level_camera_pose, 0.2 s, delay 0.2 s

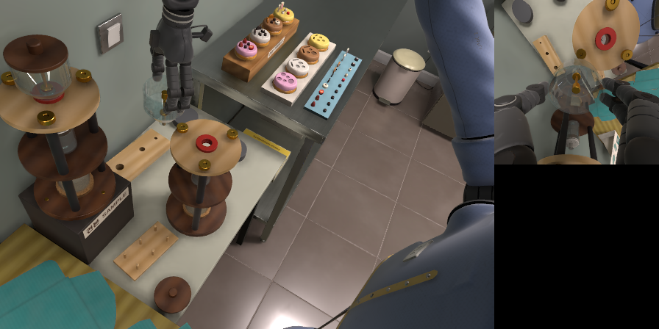R -80 600 676, -10 99 -4, 46 1 -89, 89, tips 0 -58 177, 15 53 178, -15 54 178. Camera 1816, 14 77 62, 98 -18 0
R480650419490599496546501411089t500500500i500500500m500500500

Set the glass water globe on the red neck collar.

R502644414491599495548500412074t500517499i500487499m500487499
